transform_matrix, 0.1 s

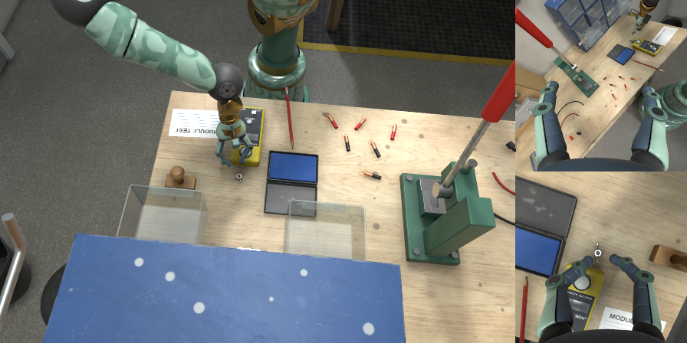R 247 -341 71, 38 -19 -91, -40 -91 2, 16, tips 0 -14 96, 0 14 97. L 332 98 374, 20 -80 -56, -92 3 -38, 83, tips 0 50 96, 0 -49 97. Camera 557 -563 775, -33 31 -89, 64 77 3
right matrix: 0.833 -0.403 0.379 0.247 -0.357 -0.915 -0.189 -0.341 0.423 0.022 -0.906 0.071; gripper: 0.016; thumb: 0.000 -0.014 0.096; index: 0.000 0.014 0.097
left matrix: -0.321 -0.925 0.205 0.332 -0.598 0.030 -0.801 0.098 0.735 -0.379 -0.563 0.374; gripper: 0.083; thumb: 0.000 0.050 0.096; index: 0.000 -0.049 0.097

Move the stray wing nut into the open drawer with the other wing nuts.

right matrix: 0.816 -0.435 0.380 0.258 -0.393 -0.900 -0.186 -0.342 0.423 0.002 -0.906 0.047
left matrix: -0.322 -0.924 0.205 0.333 -0.597 0.030 -0.801 0.098 0.735 -0.380 -0.562 0.374
